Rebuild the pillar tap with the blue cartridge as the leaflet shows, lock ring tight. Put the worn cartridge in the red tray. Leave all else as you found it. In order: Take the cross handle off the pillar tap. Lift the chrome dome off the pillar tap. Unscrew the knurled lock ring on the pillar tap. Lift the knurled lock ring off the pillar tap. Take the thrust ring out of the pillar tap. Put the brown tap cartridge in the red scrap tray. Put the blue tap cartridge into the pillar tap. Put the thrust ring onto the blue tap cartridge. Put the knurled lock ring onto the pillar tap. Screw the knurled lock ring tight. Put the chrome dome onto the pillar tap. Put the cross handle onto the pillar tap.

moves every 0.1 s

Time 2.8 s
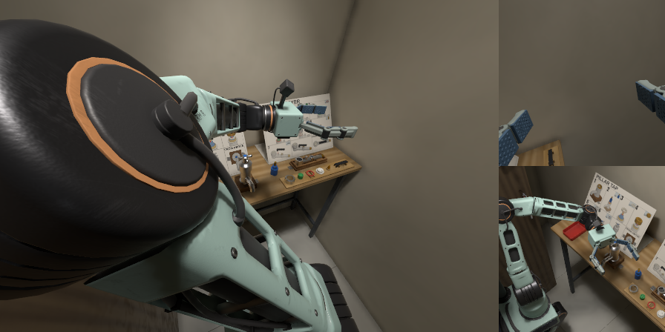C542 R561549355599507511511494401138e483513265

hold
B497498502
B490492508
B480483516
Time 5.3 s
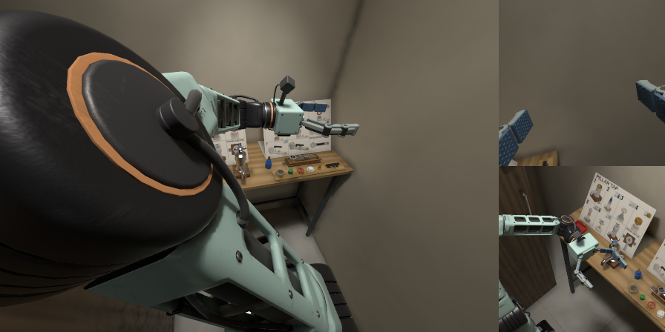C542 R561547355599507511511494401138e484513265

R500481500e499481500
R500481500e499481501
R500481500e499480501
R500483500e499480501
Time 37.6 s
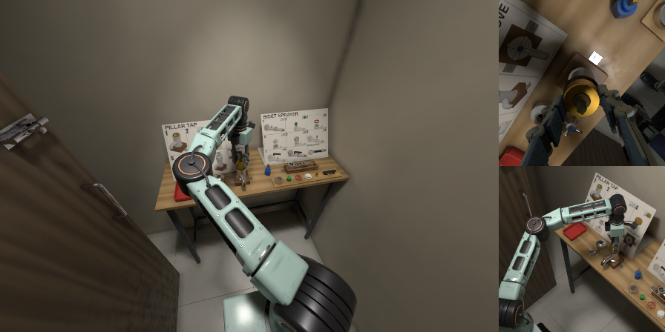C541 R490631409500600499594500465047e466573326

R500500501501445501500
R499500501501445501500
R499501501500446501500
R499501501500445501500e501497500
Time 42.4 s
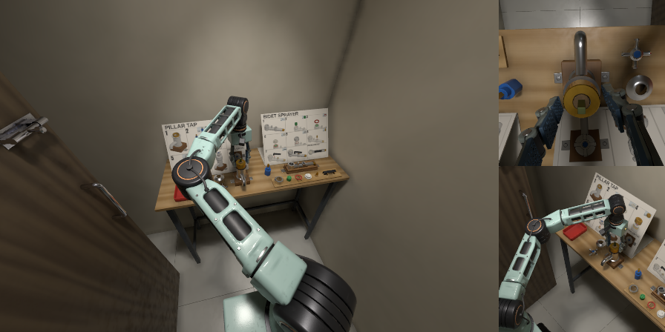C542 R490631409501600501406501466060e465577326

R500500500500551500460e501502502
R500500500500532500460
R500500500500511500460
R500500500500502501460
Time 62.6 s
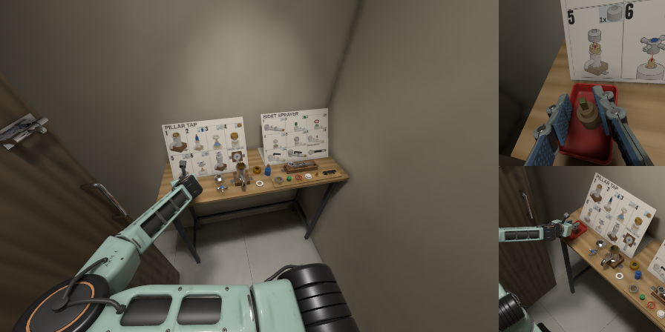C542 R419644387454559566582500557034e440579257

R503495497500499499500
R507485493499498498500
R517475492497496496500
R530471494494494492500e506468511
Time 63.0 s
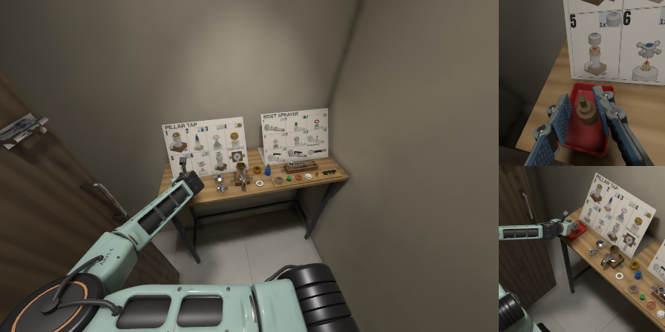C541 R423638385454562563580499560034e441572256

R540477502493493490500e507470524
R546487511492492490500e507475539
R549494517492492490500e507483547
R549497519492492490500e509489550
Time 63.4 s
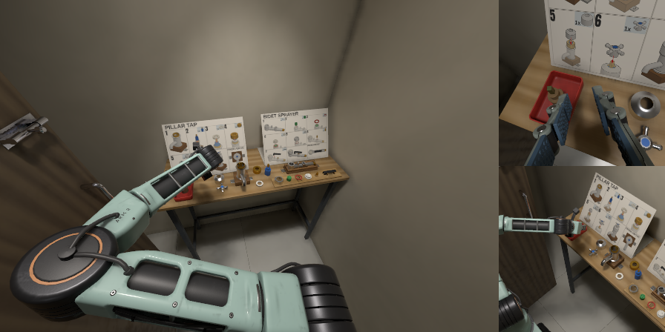C542 R442631388458575550572494569034e443562271

R549497519492492490500e511493550
R550497519493493490500e514495549
R549497519493493491503e516496547
R549497519493492491500e519498548
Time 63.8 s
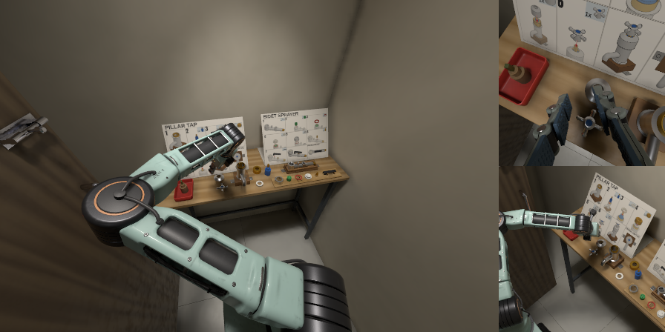C541 R464630397465586537562493578036e449559293

R550498520493492490500e521501546
R548498519493493490500e523503543
R549497519493493490500e526504543
R549498519493492490500e528505541
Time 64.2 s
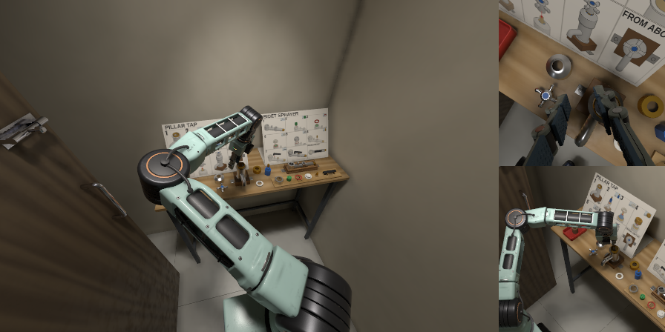C542 R486629405475594523552493585037e459560312

R550498519493492490500e530507540
R549498519493493491500e532508537
R548497519493493491503e534509535
R549497520494492490500
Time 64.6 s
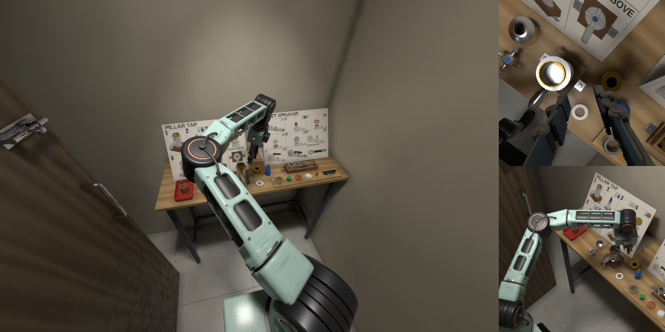C542 R508628414487599509540497591037e474564330

R547503519494492491500
R542513516494494492500
R531520512496496494500
R514522506499497497500
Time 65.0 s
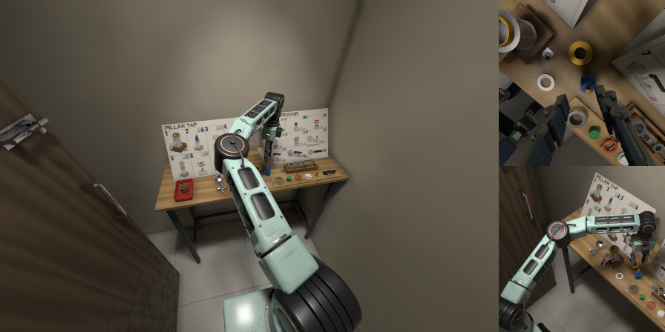C542 R526633420499600499531501595040e489570341

R504516502
R500508500501500499500
hold
hold
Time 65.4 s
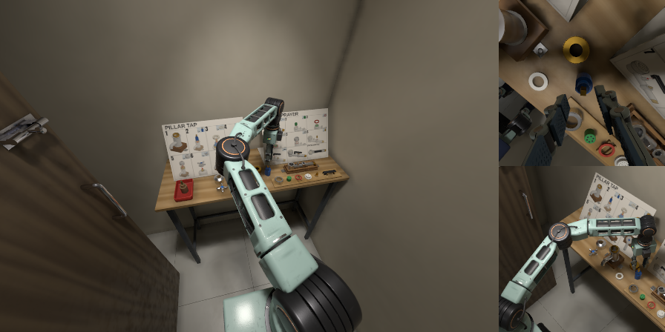C542 R527637421500600499530500595040e489572342

hold
R501510502
R501521503
R501525502e499515502
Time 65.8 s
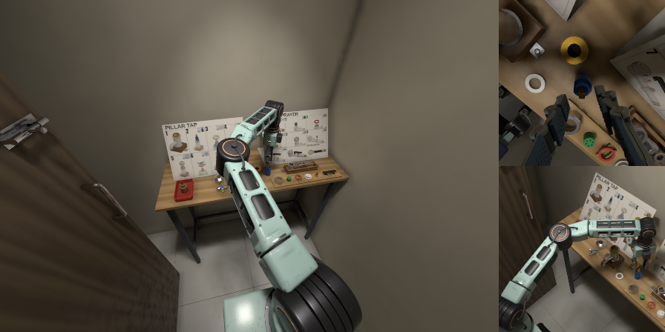C542 R527642422500600499530500595040e489574343

R501522500e497515501
R500516500
R500510500
R500505500
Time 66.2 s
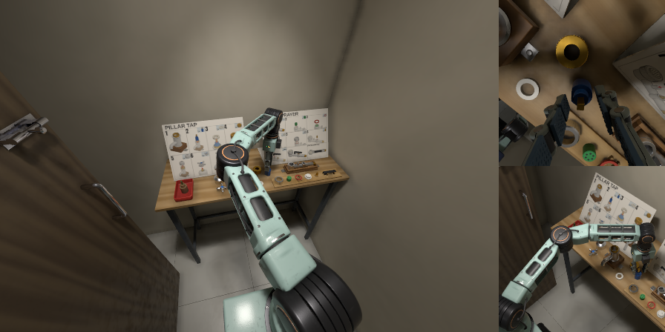C542 R527649422500600500530500595040e488578343

hold
R500500500
R500500500500500500460
R500500500
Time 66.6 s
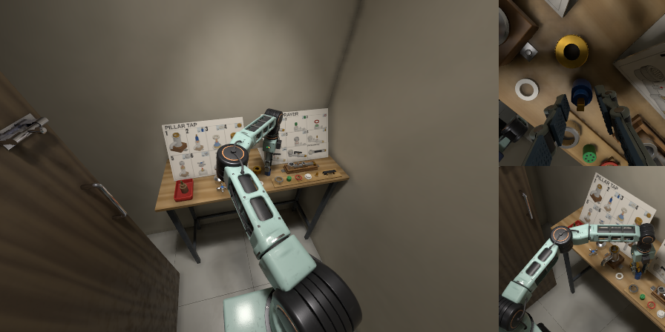C542 R527649422500600500530500595039e488579343

hold
hold
hold
hold
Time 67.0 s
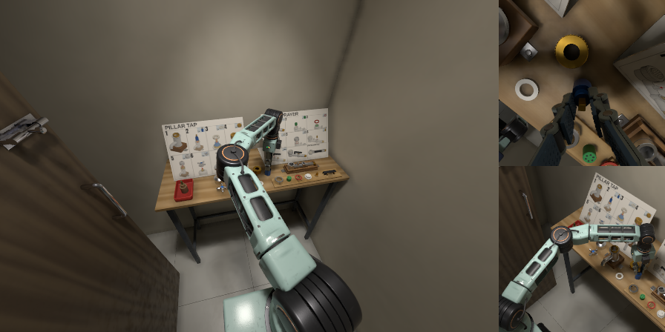C542 R527649422500600500530500595021e488579343

hold
hold
R498490498500502500500
R494480495500505500500
R488476489500511500500
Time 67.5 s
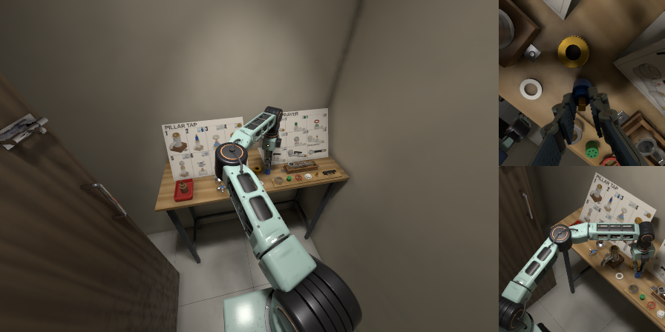C542 R526645421500600500533500594021e487576342

R483478485500516500500
R480479483500517500500
R480479483499517500500
R481479483499518500500
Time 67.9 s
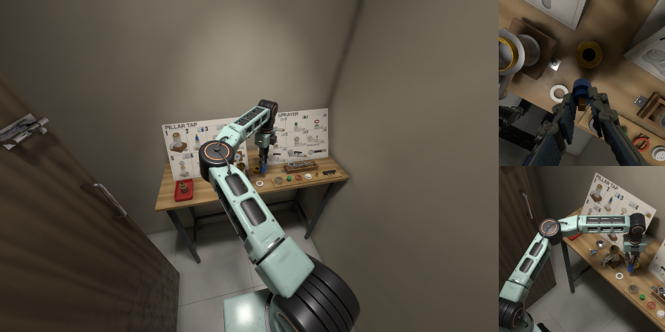C541 R518636414500600500556500583021e478571335

R481480483499518500500
R481480483499517500500e483494484
R480480483499517500500e484494484
R480479483500518500500e484493483
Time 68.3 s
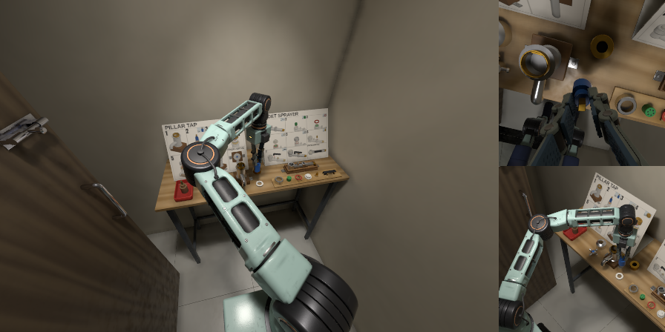C542 R510627406500600500576500565021e470567328

R481479483500518500500
R481480483499517500500
R482482484499516500500
R487488488499512500500
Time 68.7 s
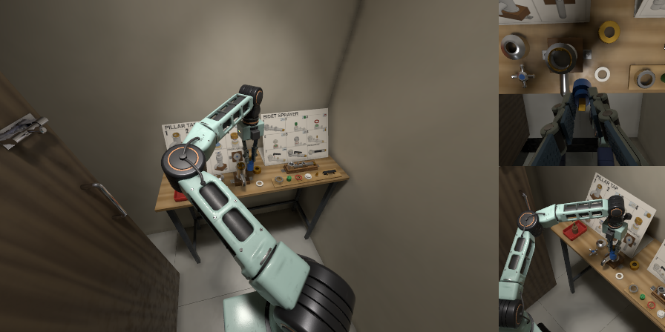C542 R501618399500600501590500543021e464563320

R491494493499511500500
R496498497500523500500e499493496
R499500499500537500500e500495497
R500500500500543500500
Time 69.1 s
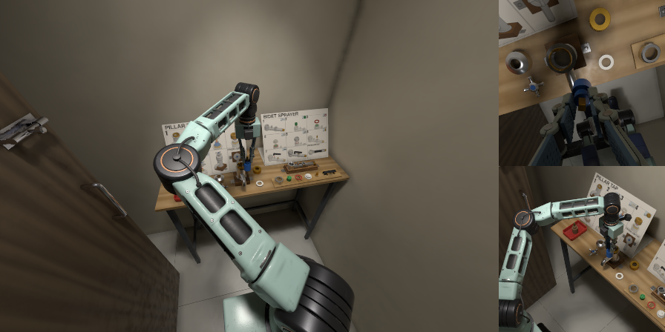C541 R499616397500600500600500507021e463561318

R500500500500543500500
R500500500500544500500e501496500
R500500500500544500500
R500499500499545500500
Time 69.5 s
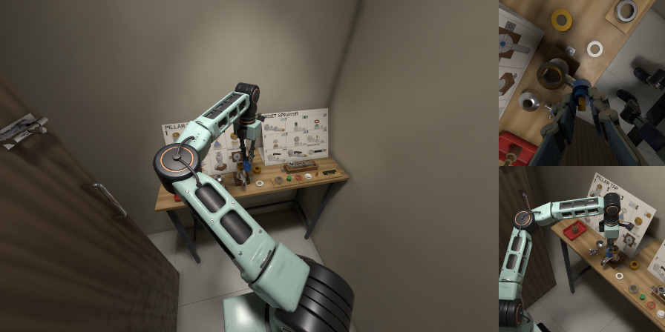C541 R499616397500600500583500444021e463561317

R500500500499542500500
R500500500500525500500
R500500500500509500500
hold
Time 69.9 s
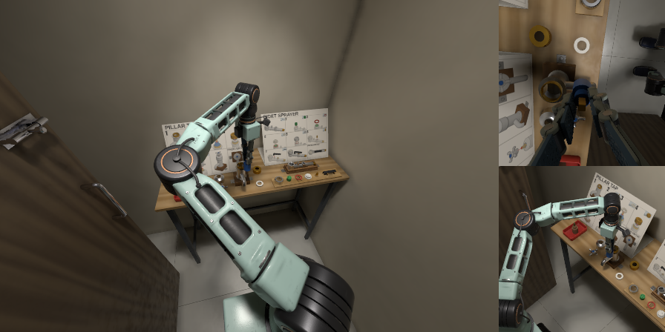C541 R499616397500600500555500416021e463563318

hold
R495500509
R489500519
R484500526
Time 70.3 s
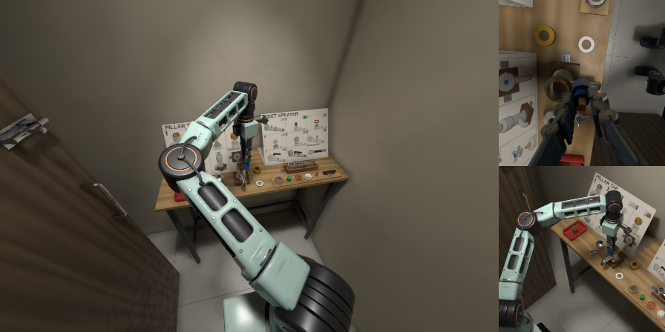C541 R496616401500600499555499416021e465563321

R482501528501500500500e513507517
R487504521
R493508511
R498509504
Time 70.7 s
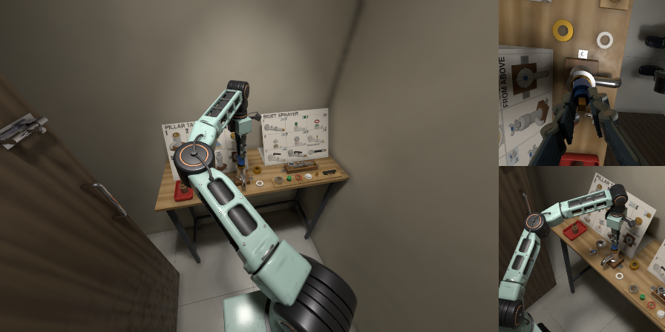C542 R491618409500600500555500416021e469566326

R499510501
R499509500
R500507500
R501505501
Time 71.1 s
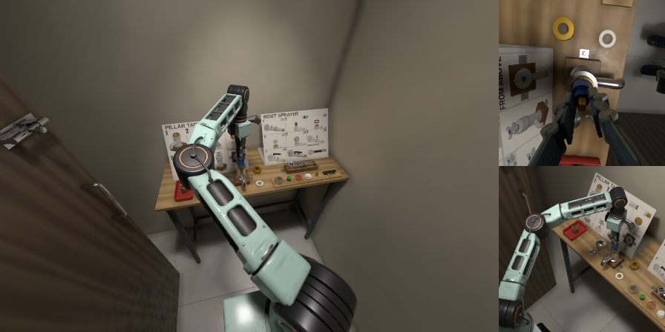C541 R491622410500600500555500416021e468567326

hold
hold
R500509500
R500518500
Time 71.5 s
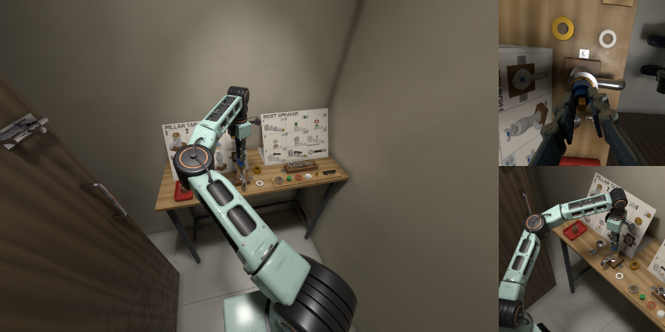C541 R491624410500600500555500416021e467568326

R500518501
R500512501
R501506501
hold
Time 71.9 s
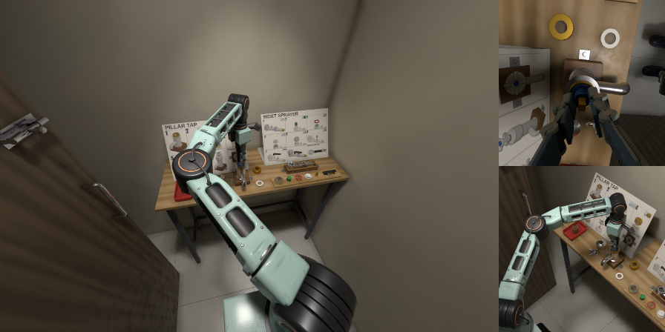C541 R491629410500600500555500416021e466571326

hold
R500501501500501500519
hold
R501501501500500500500
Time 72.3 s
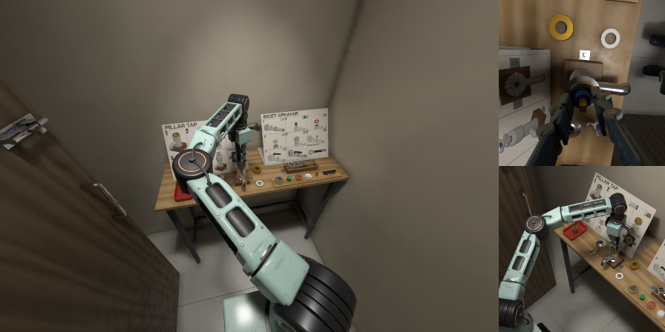C542 R491630410500600500554500416034e466571325

hold
hold
hold
R499500500500488500500
R499500500500465500500
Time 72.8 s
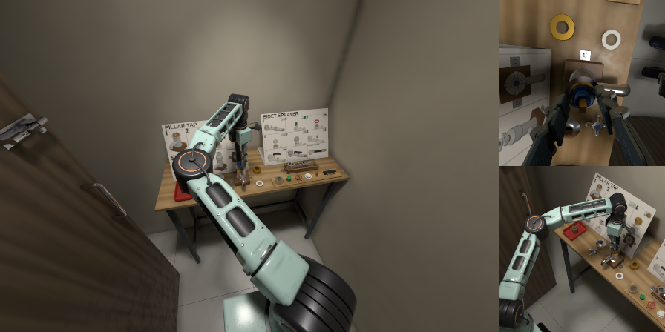C542 R491630410500600500560500420040e467570326

R500500500500450500500e500498499
R501500500501446500500
R501494500502458500500
R500481499505478500500
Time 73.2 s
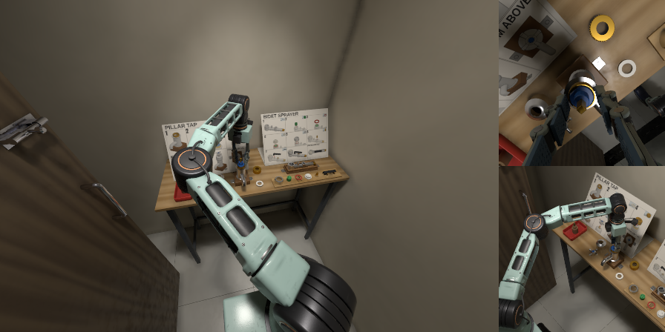C542 R491629410500600501598500479040e466568325

R502474498510491499500
R506474495515496499500e479489471
R510481492517495500504e476492466
R514491490517495500500e477496466
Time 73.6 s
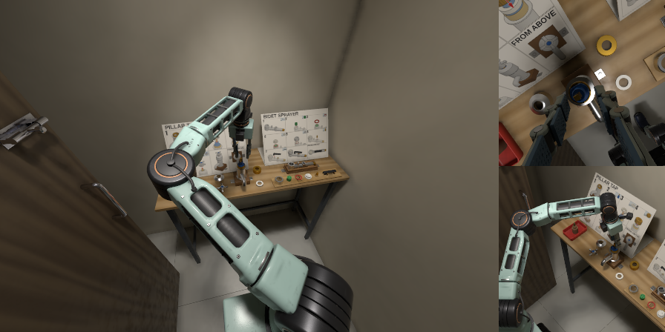C541 R493618408499598521600503491041e459563313

R517502488517495500504
R518510485517495499500
R519514484517495499503
R521517484517495499500e486509476
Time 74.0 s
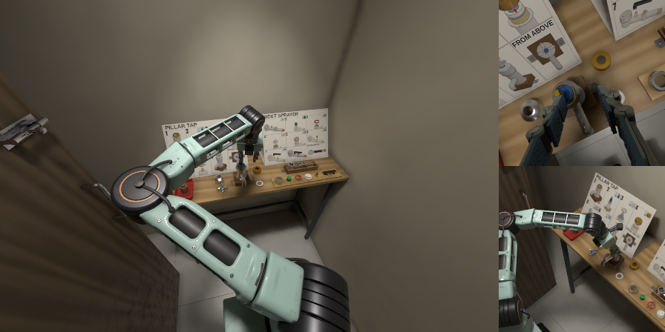C541 R501622402496588546600505500048e451563299

R521518484517495499500e490511483
R521519484516495499503e490515488
R521523484517495500505e493523498
R520529486517495500500
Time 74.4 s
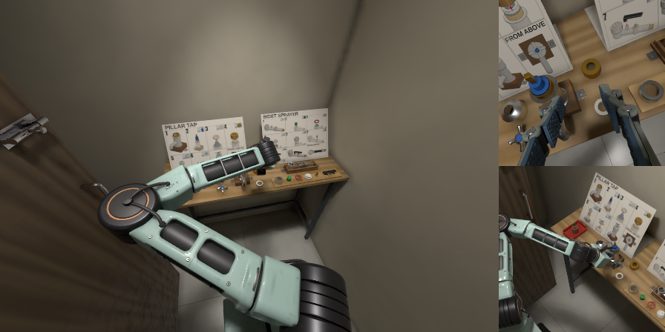C541 R510630395491574567600503509053e447570294

R518536492515496499500
R513542499512497499500
R508540503507498500500
R503530505503499500500e502529509
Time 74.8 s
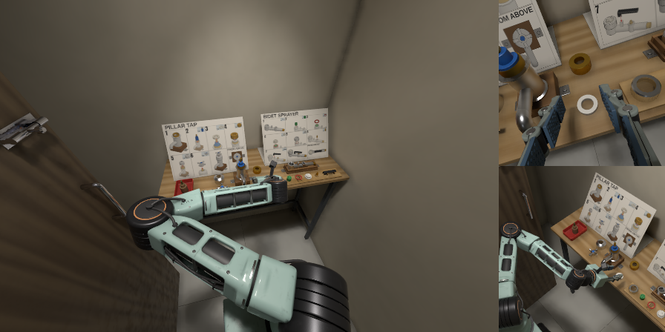C542 R516647393488560579599500514053e447587300

R500518505
R499507502
hold
hold
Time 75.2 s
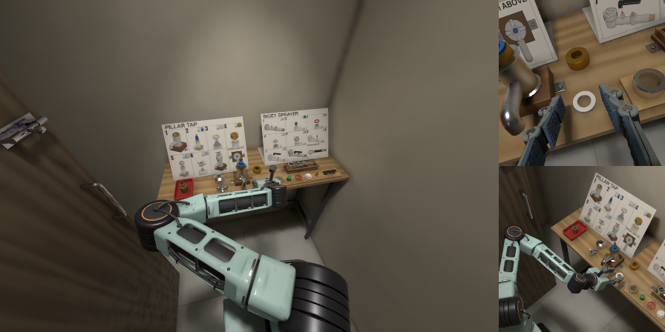C542 R516652394488560579599500515053e447591301

hold
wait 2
R499500501
hold
hold
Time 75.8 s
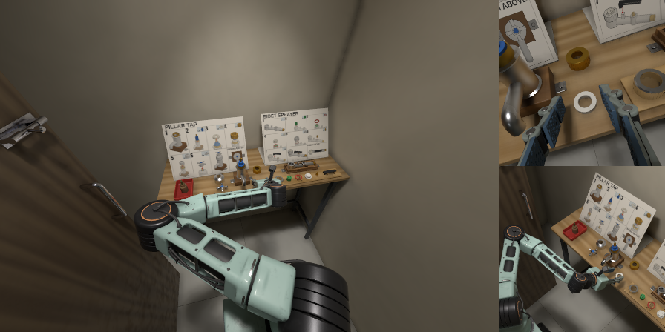C542 R516652394488560579599500515053e447591301

hold
R500506505
R499512509
R499515510
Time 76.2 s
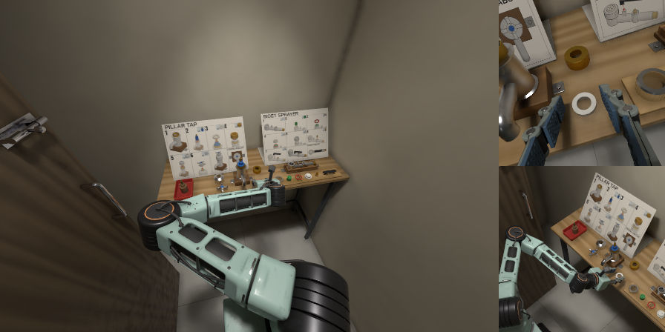C542 R516655397488560579599500515053e447593302

R498513508
R499509506
R500507503
hold
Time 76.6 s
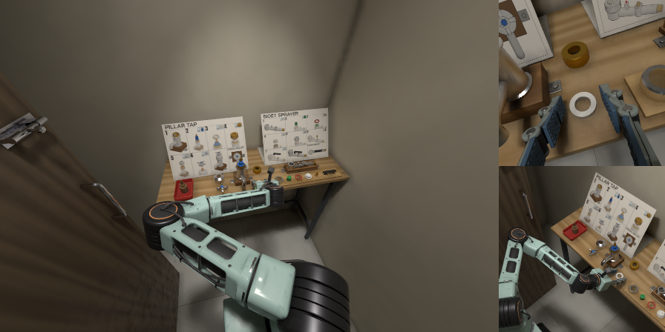C542 R516659399488560579599500515053e448595303

hold
hold
R499500500500500500460
R499500501500500500460
R500500501500500501460
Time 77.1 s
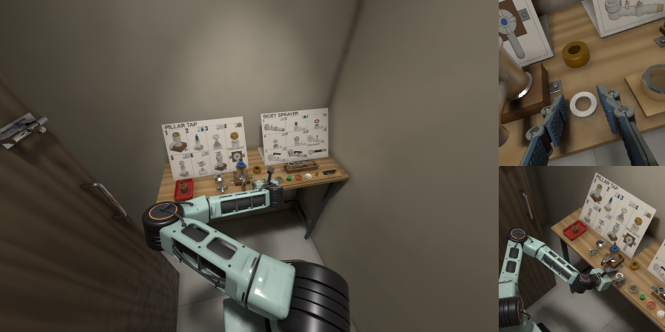C542 R515659399488560579599500515041e448596303

R501500500500500500460
R500500500500500500500
hold
R500500500
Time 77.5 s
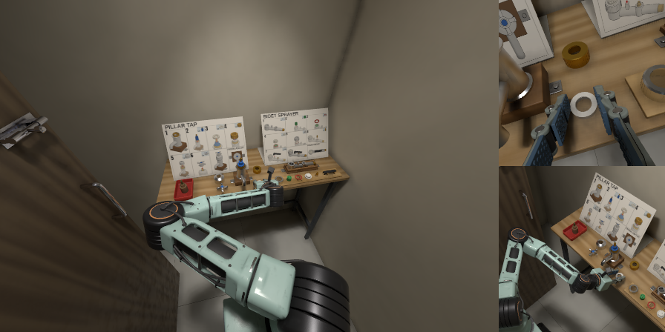C542 R515659399488560579599500515037e448595304

hold
hold
R500487500
R500473500
R500460499
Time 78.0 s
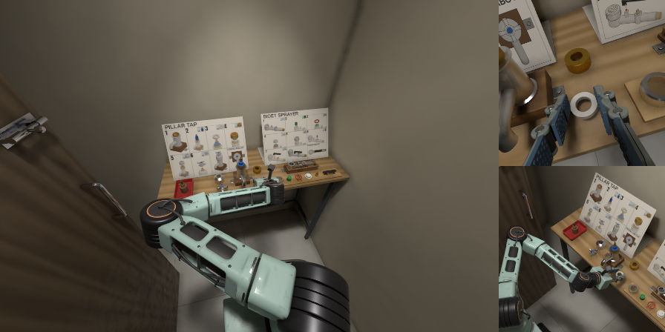C542 R515653399488560579599500515037e448591303

R499450500e497469493
R494449502
R487450505500499500500
R477456508500498500500
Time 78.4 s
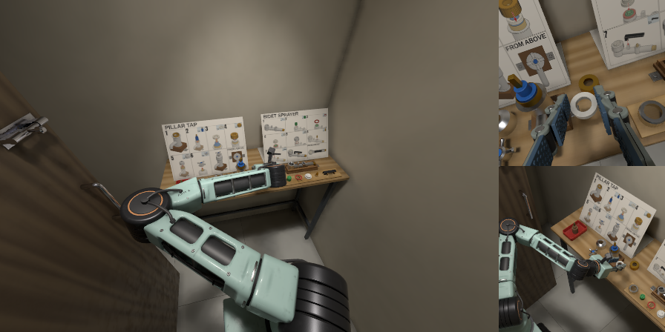C542 R513632400488560579599500515037e447576299

R467463511501497500500e494480476
R459470513501497500500e493488474
R457477514501496500500e494493478
R467489511
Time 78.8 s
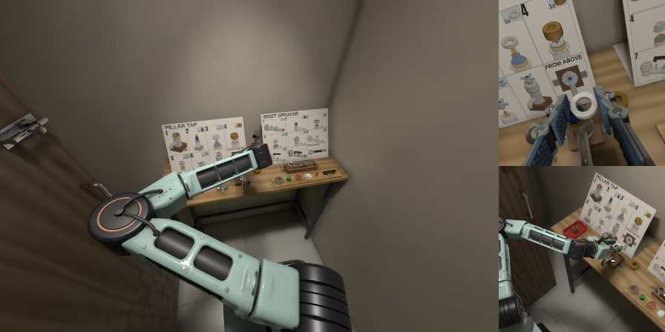C541 R496618405484560578598500520037e445570289

R481501506500498500500
R491504503
hold
hold
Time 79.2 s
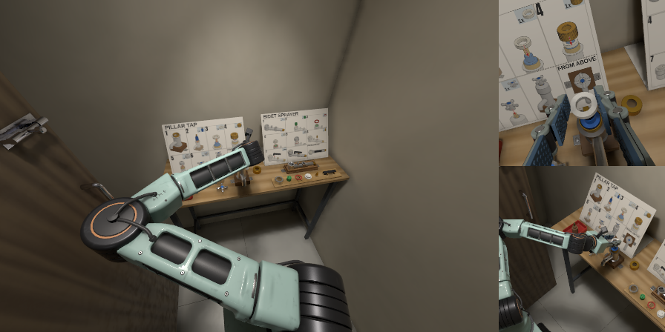C542 R491618407483560578598500522037e444570287

hold
hold
R500509500
R501519499
R501523500
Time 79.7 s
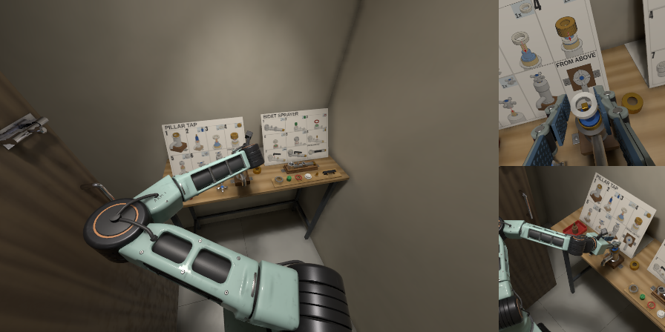C542 R491622407483560578598500522037e444572287

R501522500
R500516499
R500510499
R500505500
